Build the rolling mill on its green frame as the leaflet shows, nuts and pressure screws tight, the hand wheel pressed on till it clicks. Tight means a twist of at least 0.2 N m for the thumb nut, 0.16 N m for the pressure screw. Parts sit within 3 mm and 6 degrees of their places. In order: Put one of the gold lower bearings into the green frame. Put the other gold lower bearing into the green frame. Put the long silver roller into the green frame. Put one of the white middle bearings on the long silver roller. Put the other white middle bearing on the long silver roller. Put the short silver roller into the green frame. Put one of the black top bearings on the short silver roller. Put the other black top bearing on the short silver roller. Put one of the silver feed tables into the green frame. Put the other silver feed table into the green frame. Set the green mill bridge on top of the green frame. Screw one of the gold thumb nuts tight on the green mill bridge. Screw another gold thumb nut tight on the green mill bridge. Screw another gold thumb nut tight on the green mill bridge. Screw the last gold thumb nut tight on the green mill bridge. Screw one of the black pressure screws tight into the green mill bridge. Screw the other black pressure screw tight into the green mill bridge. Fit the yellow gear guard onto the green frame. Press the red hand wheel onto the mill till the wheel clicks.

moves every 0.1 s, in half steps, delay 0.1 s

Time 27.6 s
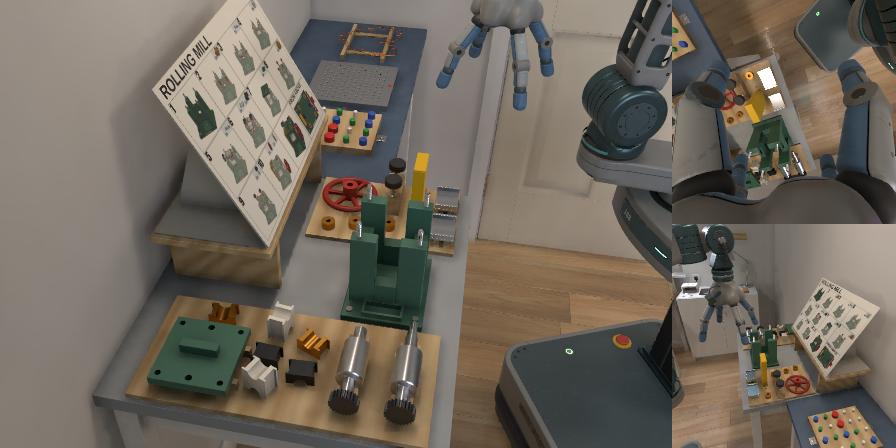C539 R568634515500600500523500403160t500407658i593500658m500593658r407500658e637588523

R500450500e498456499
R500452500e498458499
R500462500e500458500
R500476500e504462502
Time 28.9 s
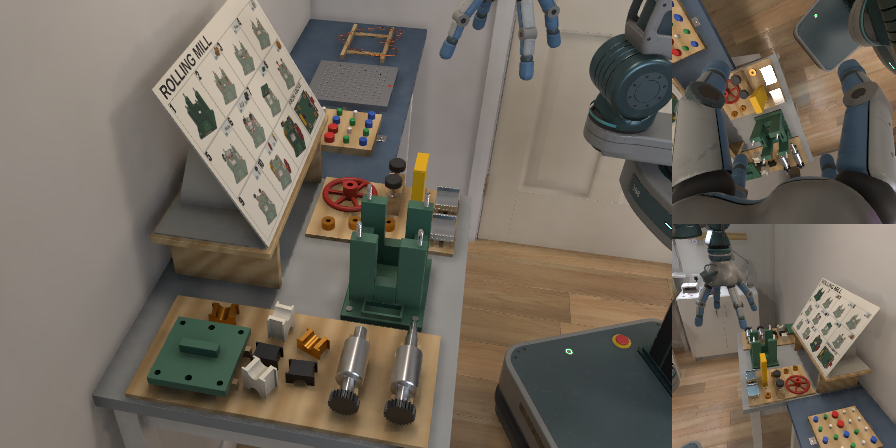C539 R568622514500600500524500403160t500407658i593500658m500593658r407500658e637574523

B500500544
R501500498 B500500554
B500500562
R501498498 B500500569
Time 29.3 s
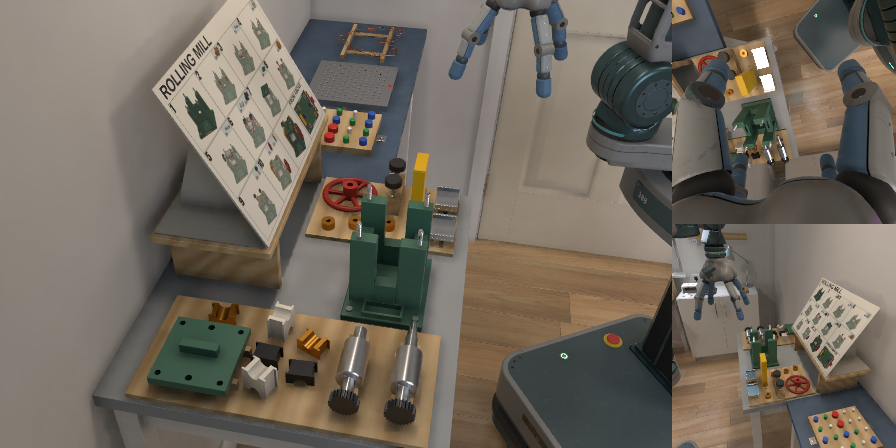C539 R569622498500600500538500407160t500407658i593500658m500593658r407500658e637574517

B500500573
R501500498 B500500574
B500500573
B500500571
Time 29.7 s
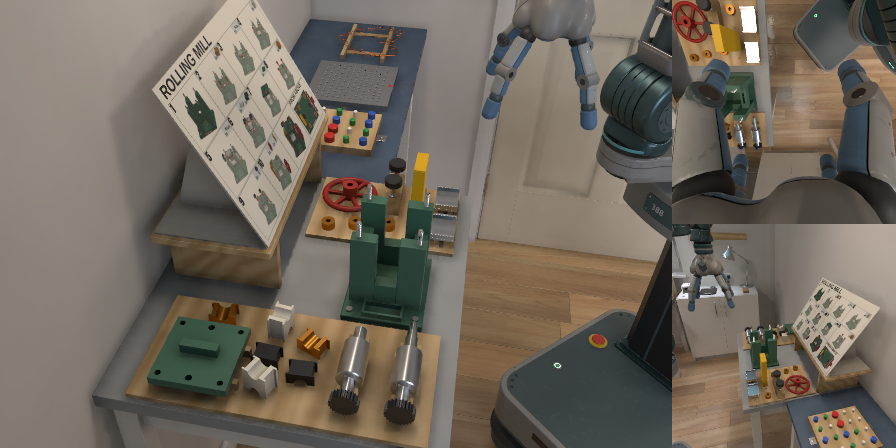C539 R575622473500600500557500418160t500407658i593500658m500593658r407500658e637574507

B500500566
B500500557
B500500547
B500500536
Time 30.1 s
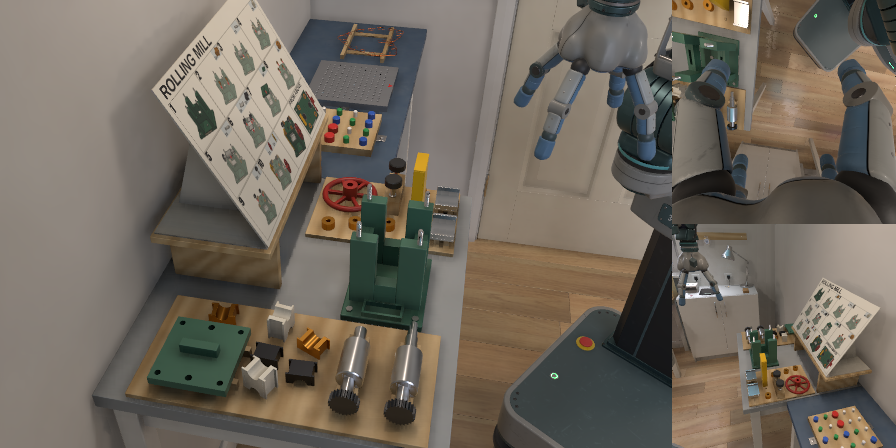C539 R585622453500600500572500430160t500407658i593500658m500593658r407500658e639574498

R497500501 B500500524
B500500511
R498500504 B504500502
B512500500
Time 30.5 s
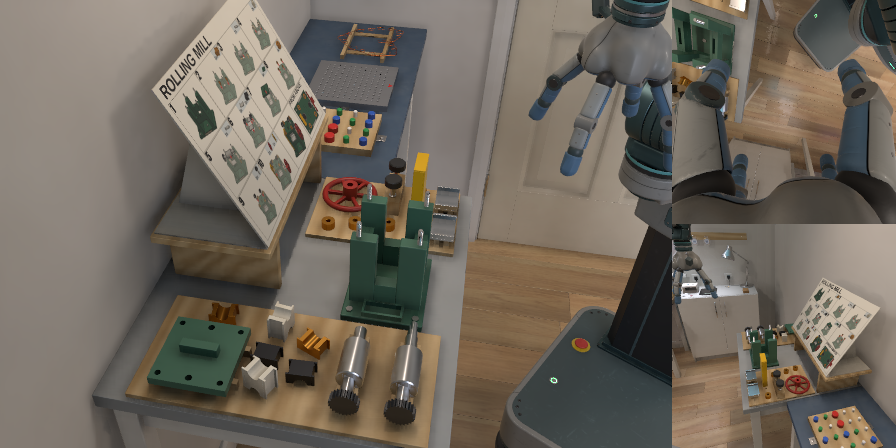C539 R589622447500600500576500435160t500407658i593500658m500593658r407500658e640574495

B522500501
B532500503
B540500504
B548500506
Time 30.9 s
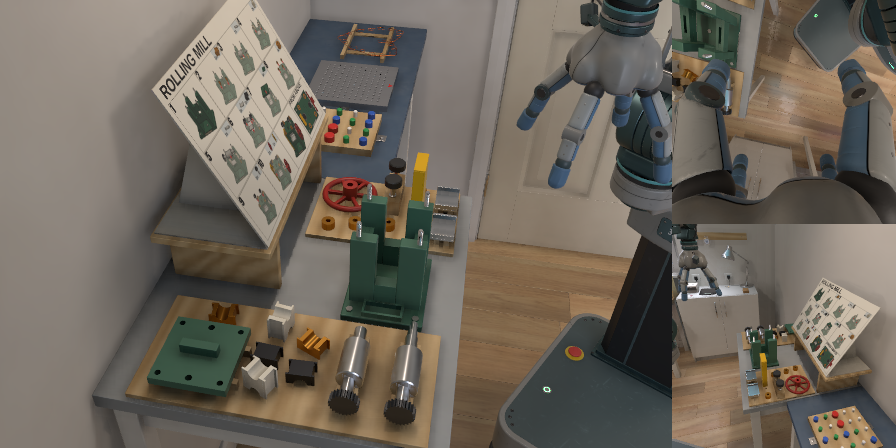C539 R582622439500600500576500436160t500407658i593500658m500593658r407500658e635574488

B555500507
B560500507
B564501508
B566501508
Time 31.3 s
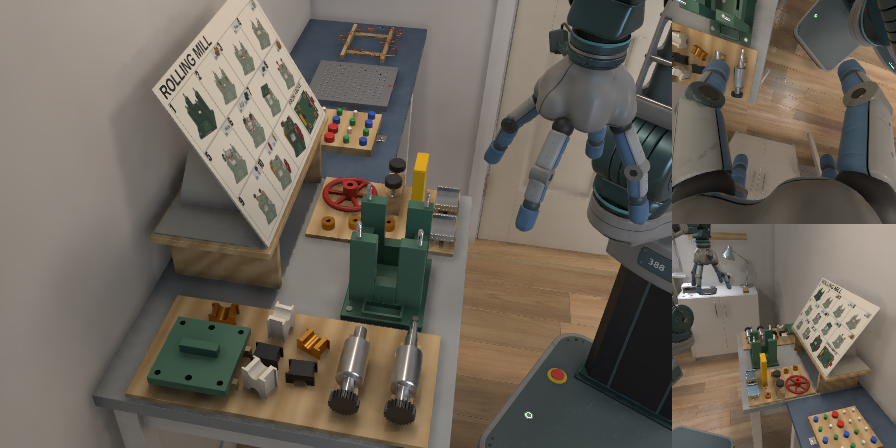C539 R567622418500600500578500437160t500407658i593500658m500593658r407500658e620574469

B567501506
B566500506
B564500507
B560500507
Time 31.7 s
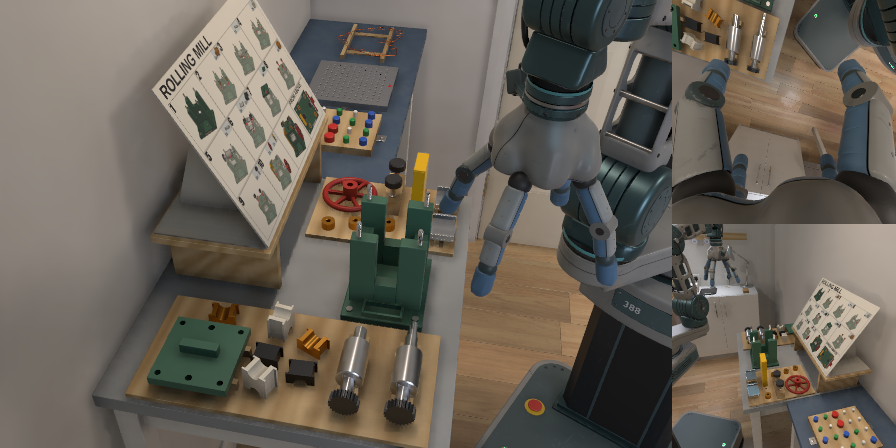C539 R550622393500600500579500439160t500407658i593500658m500593658r407500658e602574445

B555501507
B548500506
B540500503
B531500502
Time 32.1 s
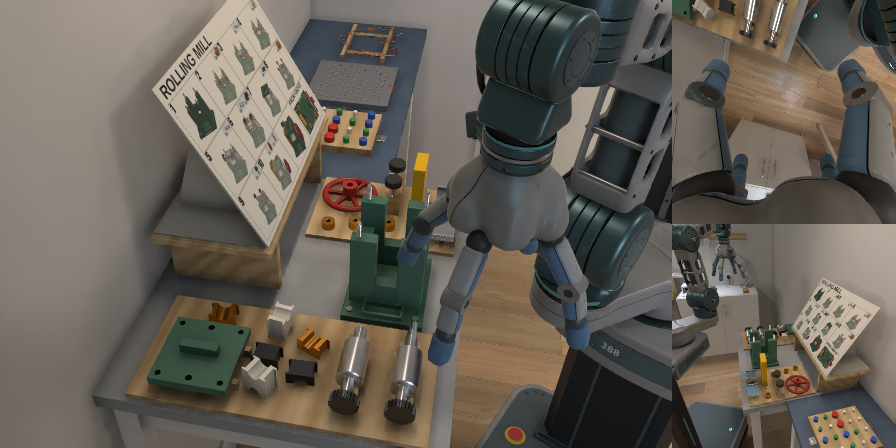C539 R538622372500600500580500440160t500407658i593500658m500593658r407500658e588574425

B522500503
R502498501 B512500502
B504500499
B500500493
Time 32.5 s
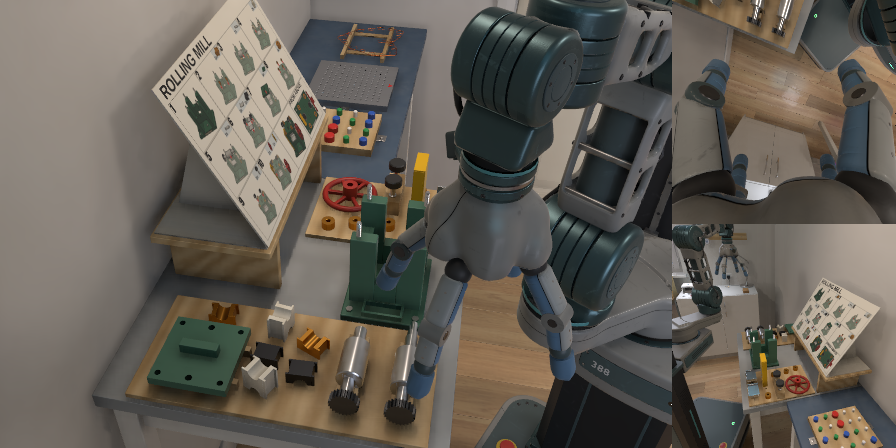C539 R533622365500600500581500441160t500407658i593500658m500593658r407500658e582574416

B499500485
B500500477
R499500502 B500500470
B500500463
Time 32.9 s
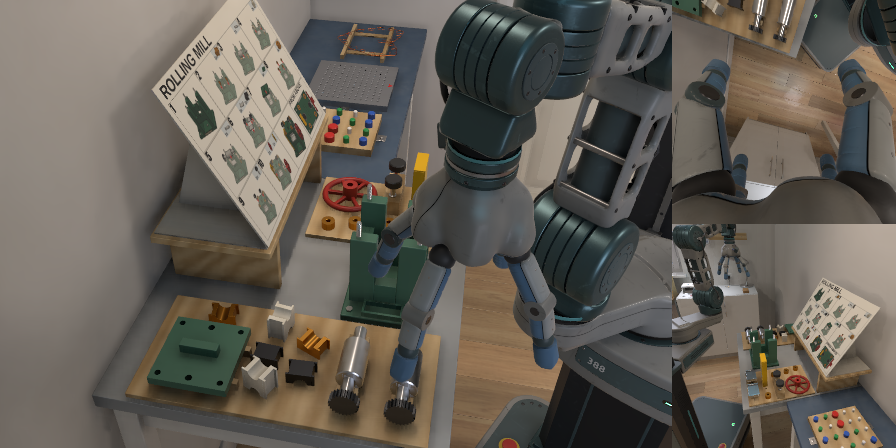C539 R530622370500600500578500437160t500407658i593500658m500593658r407500658e581574417

R499500502 B500500456
B500500450
B500500444
B500500439
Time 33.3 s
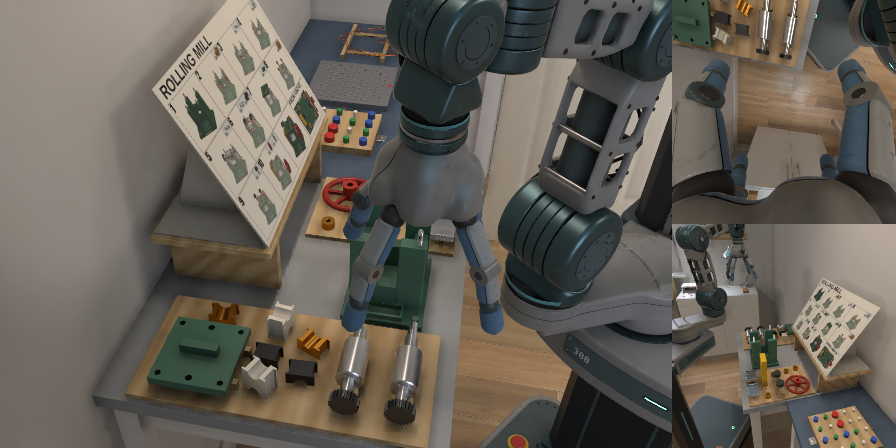C539 R521622383500600500568500427160t500407658i593500658m500593658r407500658e579574423

R499500502 B500500434
B500500429
B500500425
B500500422
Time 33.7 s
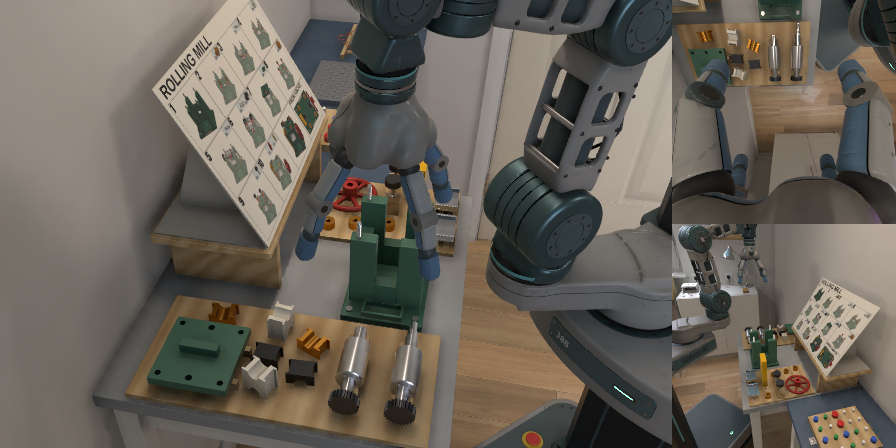C539 R512622406500600500551500414160t500407658i593500658m500593658r407500658e576574432

B500500420
B500500419
B500500418
B500500417
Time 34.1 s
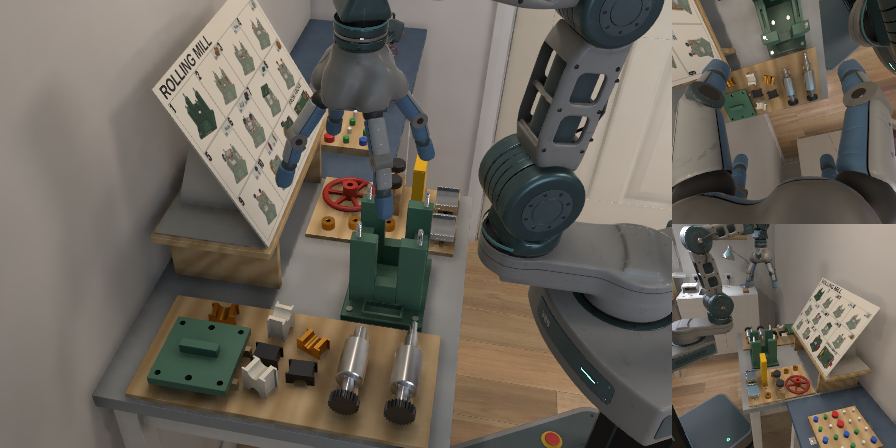C539 R507622433500600500529500404160t500407658i593500658m500593658r407500658e576574443

B500500418
B500500420
B500500422
B500500424
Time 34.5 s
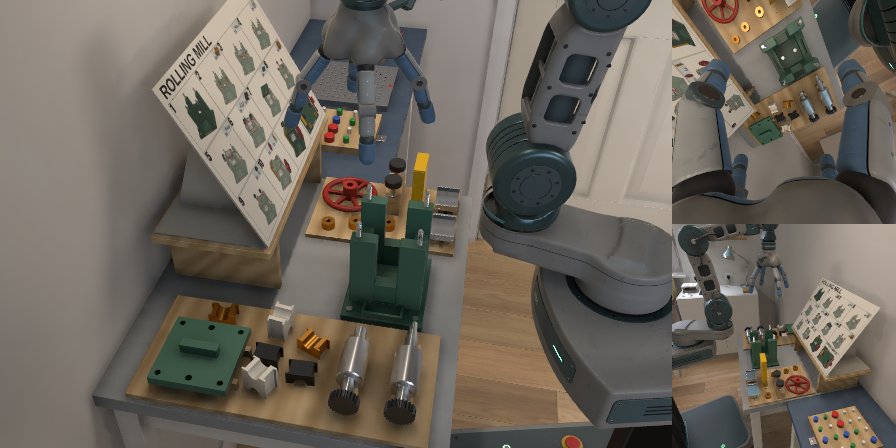C539 R510622462500600500504500400160t500407658i593500658m500593658r407500658e579574454

B500500428
B500500432
B500500437
B500500443
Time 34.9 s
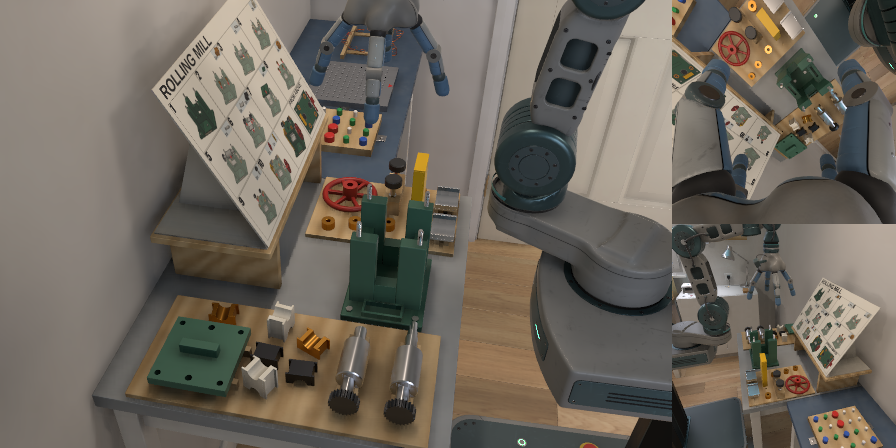C539 R518622485500600500482500402160t500407658i593500658m500593658r407500658e584574463

B500500449
B500500455
B500500462
B500500469
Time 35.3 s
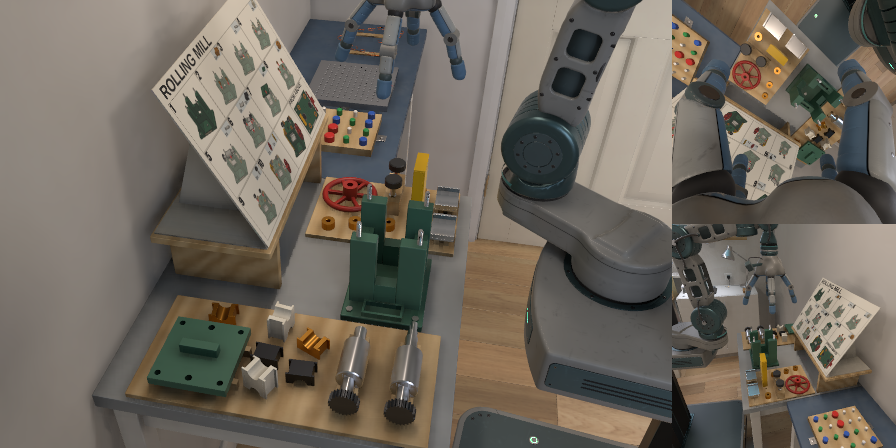C539 R526622501500600500468500405160t500407658i593500658m500593658r407500658e588574469

R499500497 B500500476
B500500484
B500500492
hold
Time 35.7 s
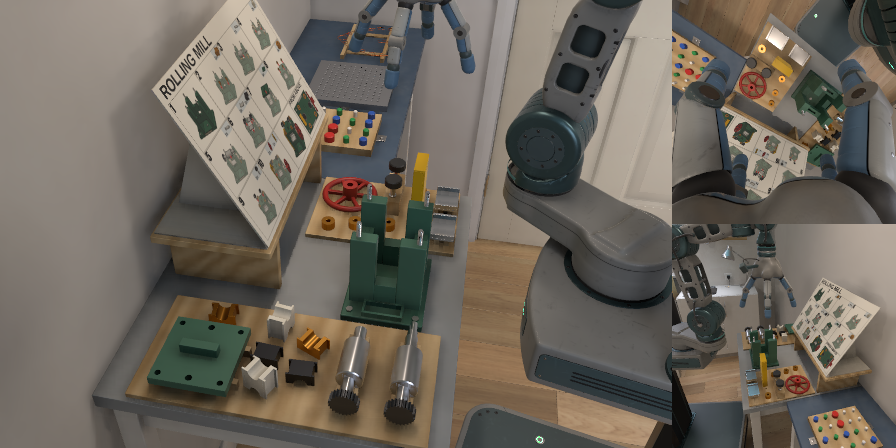C539 R530622507500600500461500408160t500407658i593500658m500593658r407500658e591574471

hold
hold
R473528477500490500500t500512500i488500500m500488500r512500500
R448554455500480500500
R439566442500476500500t500511499i489500499m500489499r511500499
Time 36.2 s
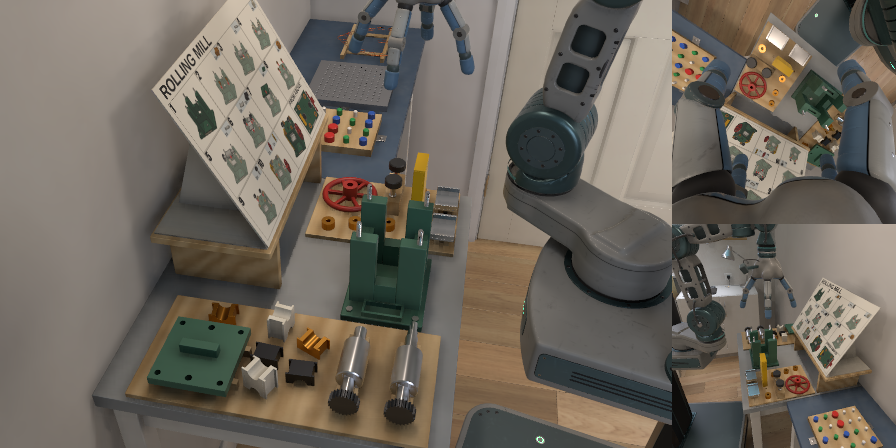C539 R529624505500600500464500407160t500410658i591500658m500591658r409500658e591574471

R444566440500476500500t500510499i490500499m500490499r510500499
R451568434500476500500t500512500i489500500m500489500r511500500
R455568429499476502500t500512500i488500500m500488500r512500500
R463566426499476502500t500513500i488500500m500488500r512500500
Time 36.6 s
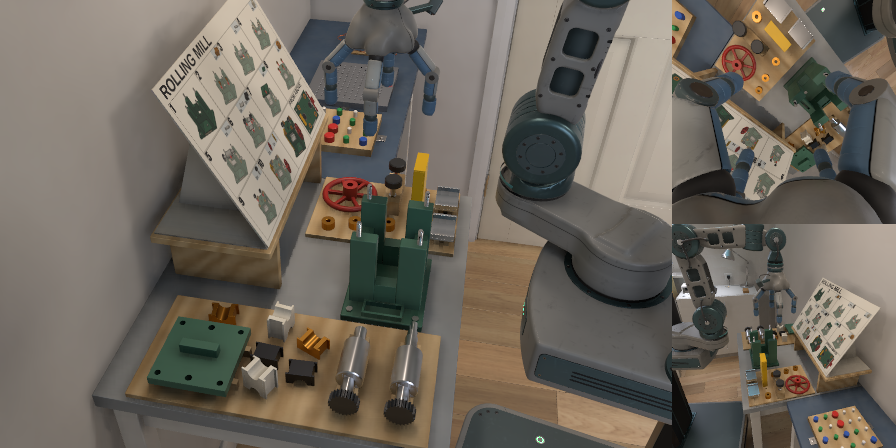C539 R516638492501600500481500402130t500426657i575500657m500575657r425500657e585574471

R470566425499476502500t500510500i488500500m500488500r512500500
R477566426499478502500t500505500i495500500m500495500r505500500
R482566424500476500500t500503500i495500500m500495500r505500500
R489564423500476500500t500504500i495500500m500495500r505500500
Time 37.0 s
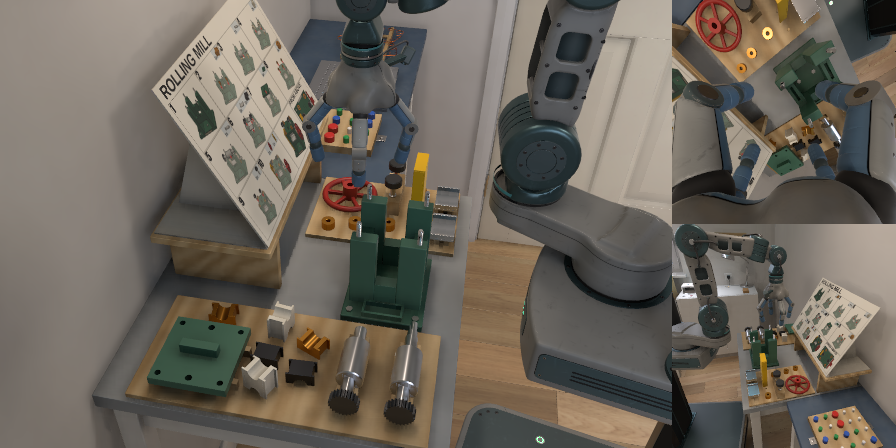C539 R509653477500600500498500400104t500439657i563500658m500562658r437500658e580573469

R494558425499478502500t500511499i484500499m500484499r516500499
R500536452499486502500t500499500i499500500m500499500r501500500
Rt500496500
R500500500
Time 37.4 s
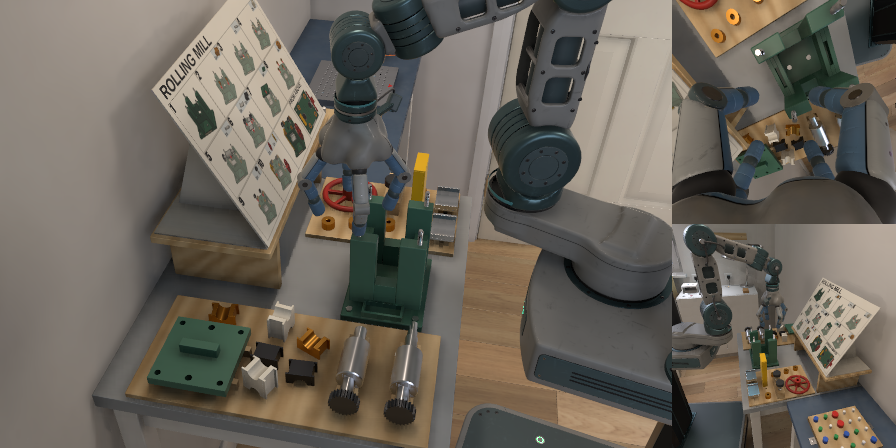C539 R508664462501600500512500401088t500446657i553500657m500553657r447500657e575573466

hold
hold
R485500484498518499500t500512500i488500500m500488500r512500500
R470502464498538499500
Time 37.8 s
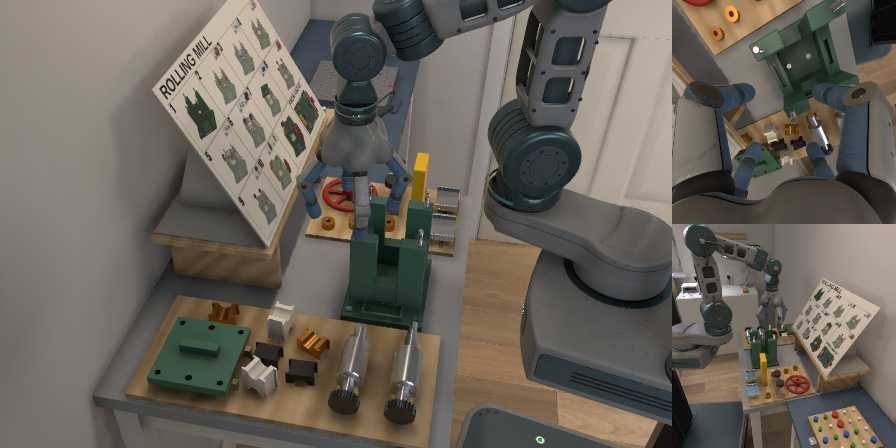C539 R508664462500600500513500401099t500441657i559500658m500559658r441500658e575573466

R456506447497564497500t500512500i488500500m500488500r512500500
R451510443495586496500t500512500i488500500m500488500r512500500
R451520443494598495500t500502500i498500499m500498499r502500499
R458534442494600493500t500508498i487500497m500487497r513500497
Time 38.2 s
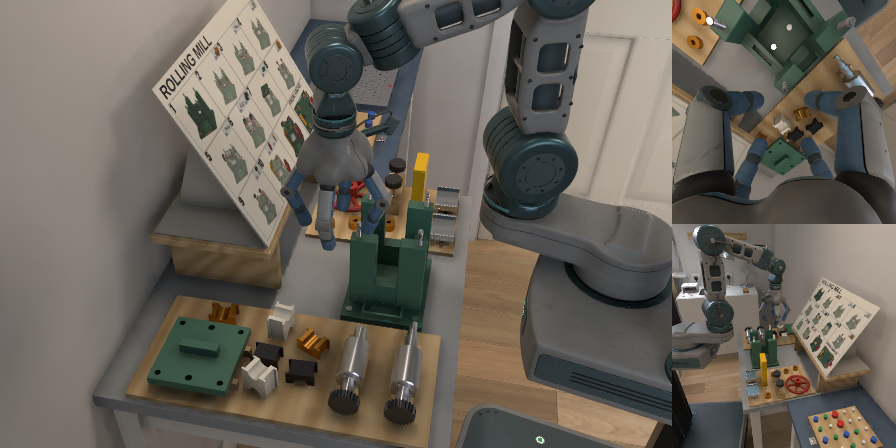C539 R500666453502600498469498405070t500456657i545500658m500545658r455500658e565573461

R470556440497600492500t500505500i495500500m500495500r505500500
R479580440497596492500t500504501
R492598446497580492500t500502500i496500500m500496500r504500500
R503604455498558495500t500514495i478500492m500478492r522500492
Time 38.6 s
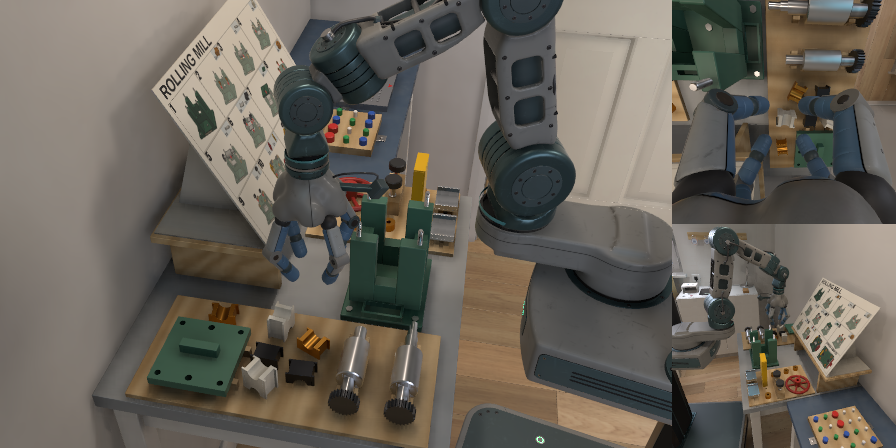C539 R492677440504600493414500449056t500462657i538500657m500538657r462500657e551575452

R506586472499532497500t500501500i500500501m500500501r500500501
R506562487500514500500i506500502m500506502r494500502
R503532497499504502500t500493503
R502510501i505500501m500505501r495500501
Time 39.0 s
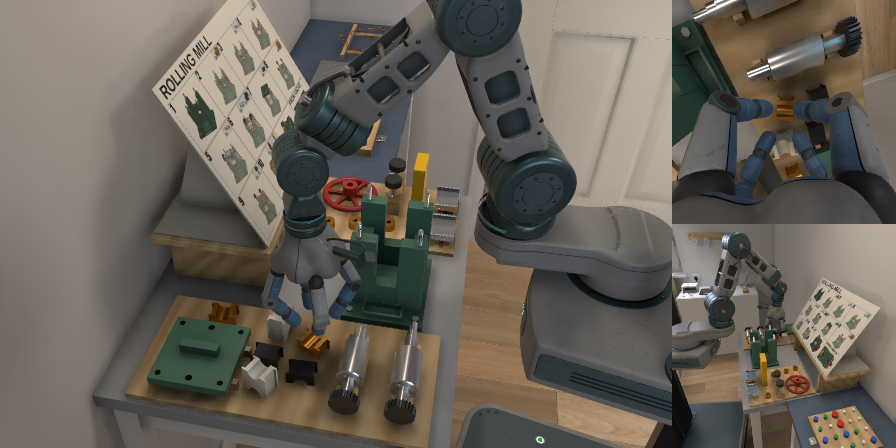C539 R493695433506599491403503476047t500466657i532500656m500532656r468500656e539579447

hold
hold
hold
R499518497498500499500
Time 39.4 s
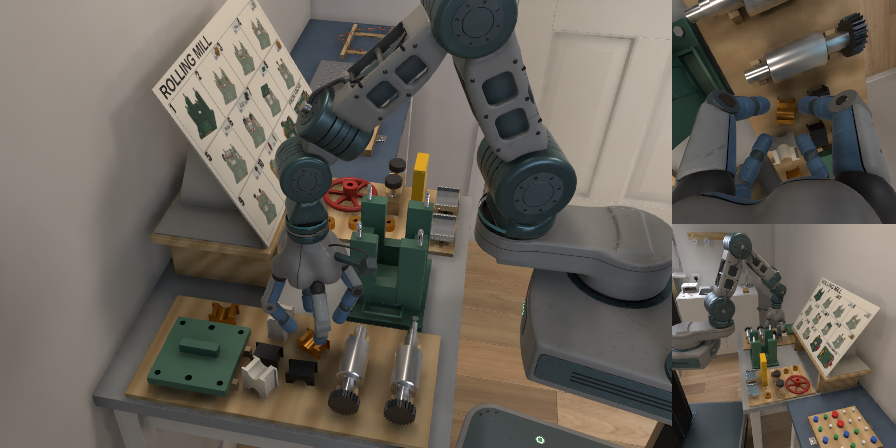C539 R493697433505599490403502476054t500463658i537500657m500537657r463500657e539579447

R499536497496500498500
R499542497
R499538497
R501528498500508500500
